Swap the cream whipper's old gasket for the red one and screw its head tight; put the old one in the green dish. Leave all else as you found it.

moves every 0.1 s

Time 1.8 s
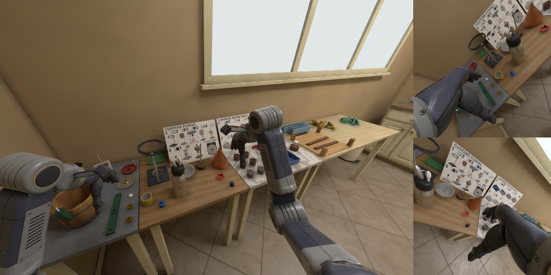C530 R535591369500600500486500599096t515488623i521606624m504606625r487607622l472604602e563606314 L419601330500600500513500401096t515512623i521394624m504394625r487393622l472396602e400615270 E492530

R501499499 L501499499
R501497499 L501497499
R501491499e500492500 L500491499e500492500
R500483498e500484499 L500483499e501484499
R500477498e500478500 L501477498e500478500
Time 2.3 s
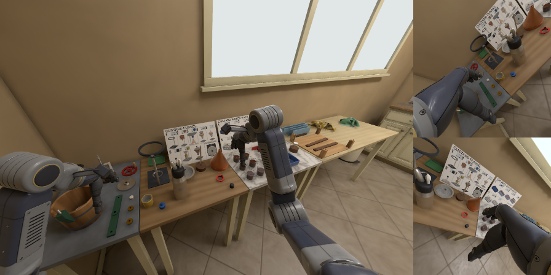C530 R535591369500600500486500599096t515488623i521606624m504606625r487607622l472604602e563607314 L419601330500600500513500401096t515512623i521394624m504394625r487393622l472396602e400616270 E492530

R501474498e499475502 L501473498e499475503
R501475499e499476502 L501475499e499476503
R500478499e500479501 L501479499e500479501
R500480499e500481500 L500480499e500481500
R501481499e500481500 L500480499e501481500
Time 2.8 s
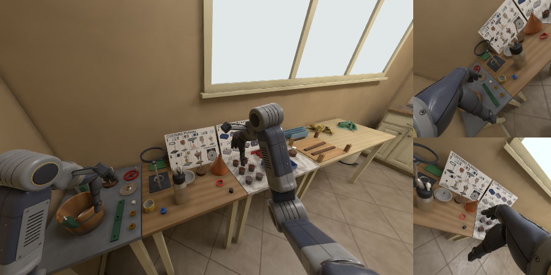C530 R535589369500600500486500599096t515488623i521606624m504606625r487607622l472604602e563606314 L419599330500600500513500401096t515512623i521394624m504394625r487393622l472396602e400615271 E492530

R501481499e500482499 L500481499e501481499
R501485499e500484497 L501485499e502484496
R500493499e500492498 L501492498
hold
R501499499
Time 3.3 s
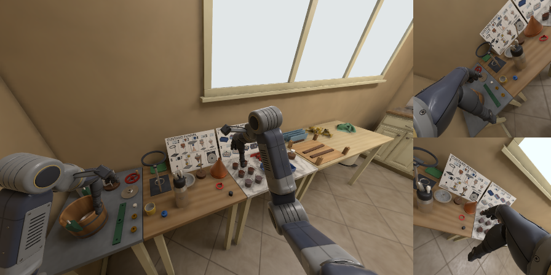C530 R535591369500600500486500599096t515488623i521606624m504606625r487607622l472604602e563606314 L419601330500600500513500401096t515512623i521394624m504394625r487393622l472396602e400615270 E492530

hold
hold
R504509503500498500500 L508501507500501496500e499498501
R507519506500496500500 L516504517500503491500e498496501
R512529504500493500500 L522506526500504487500e497495502
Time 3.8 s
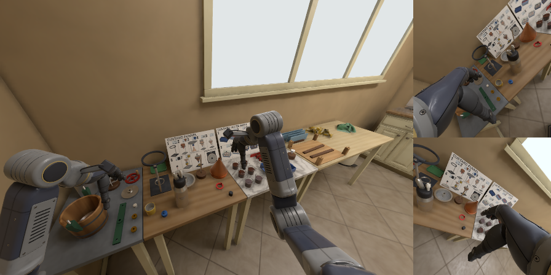C530 R537597371500600500482500598096t515488623i521606624m504606625r487607622l472604602e565609312 L424602335509600499510498401096t515512623i521394624m504394625r487393622l472396602e400614270 E492530

R515535499500492500500 L527508531500505484500e504498507
R514530489501492501500 L530509533500505483500e512504512
R512521478501491500500 L531509531500505482500
R512516469500491500500 L531508526500505482500
R512516463500491500500 L531509521501505482500
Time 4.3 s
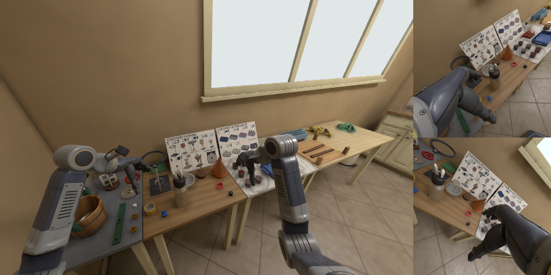C530 R544611361500600500466500594096t515488623i521606624m504606625r487607622l472604602e569622299 L442607352541591495499495400096t515512623i521394624m504394625r487393622l472396602e406615275 E492530

R512517460500491500500 L534510516501505482500
R512516460499492500500 L537510511500504483500
R510513466499493500500 L540511503500504483500
R508510475499495500500 L542512496500505482500
R504505486 L543512491500505482500
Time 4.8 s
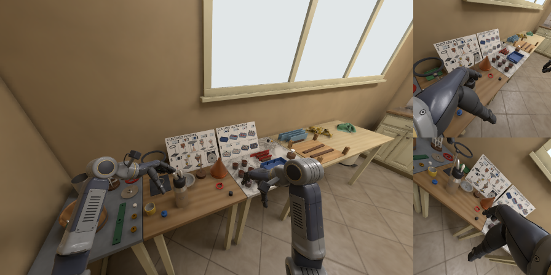C530 R549619344500600500454500589096t515488623i521606624m504606625r487607622l472604602e570633285 L465613355569572489488497401096t515512623i521394624m504394625r487393622l472396602e417624275 E492530

R501501495499499500500 L541511488500505483500e519519484
L534509489500504486500e515515485
R500499499500500500500 L525507492500503490500
L513504495500501494500
L503501497500500498500
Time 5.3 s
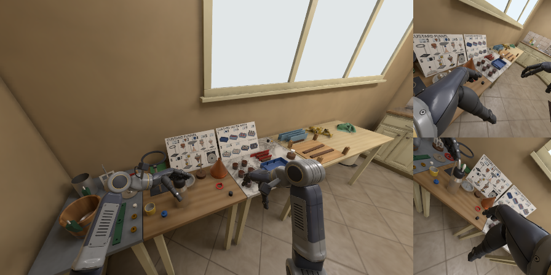C530 R549619343500600500454500589096t515488623i521606624m504606625r487607622l472604602e570633284 L479617351581557485482500402096t515512623i521394624m504394625r487393622l472396602e425632268 E492530

hold
hold
L500499499
hold
hold
R500499498
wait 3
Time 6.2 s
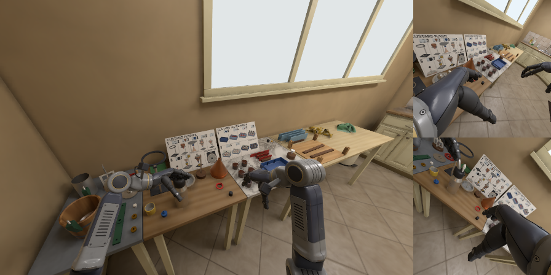C530 R549619343500600500454500589096t515488623i521606624m504606625r487607622l472604602e570633284 L479617351581557485482500402096t515512623i521394624m504394625r487393622l472396602e425632268 E492530

Le488496500
Le477491499
Le473488498
Le473486498
Le473484499
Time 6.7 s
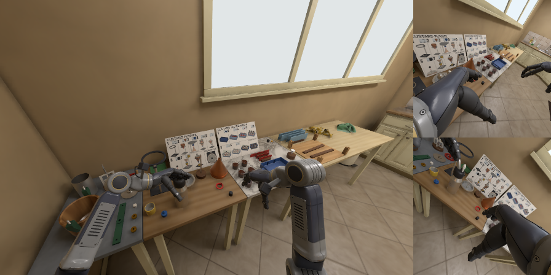C530 R549619343500600500454500589096t515488623i521606624m504606625r487607622l472604602e570633284 L479617351581557485482500402096t515512623i521394624m504394625r487393622l472396602e414627267 E492530

Le473482500
Le473480500
Le474477501
Le475475501
Le476473502
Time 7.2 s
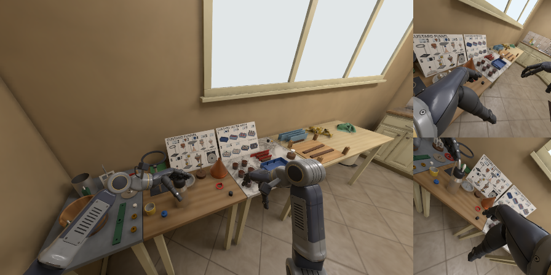C530 R549619343500600500454500589096t515488623i521606624m504606625r487607622l472604602e570633284 L479617351581557485482500402096t515512623i521394624m504394625r487393622l472396602e399615267 E492530

Le478471503
Le481470503
Le489480503
L500500499
hold
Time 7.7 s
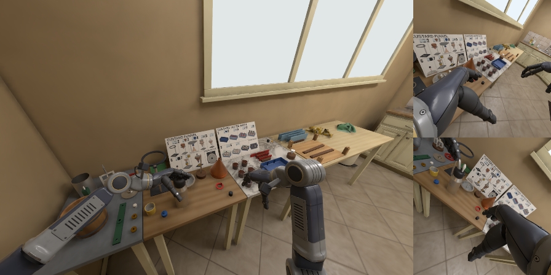C530 R549619343500600500454500589096t515488623i521606624m504606625r487607622l472604602e570633284 L479617351581557485482500402096t515512623i521394624m504394625r487393622l472396602e391604268 E492530

hold
Re504499500
Re514497498
Re523494496
Re528492495
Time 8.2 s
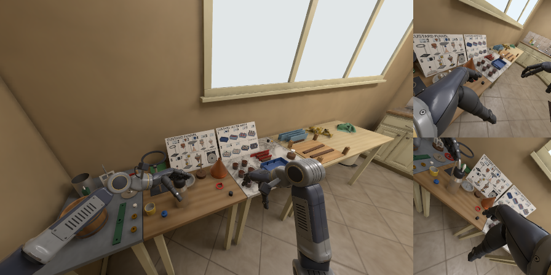C530 R549619343500600500454500589096t515488623i521606624m504606625r487607622l472604602e576632283 L479617351581557485482500402096t515512623i521394624m504394625r487393622l472396602e391604268 E492530

Re529490495
Re529488495
Re530486494
Re530483494
Re531481494
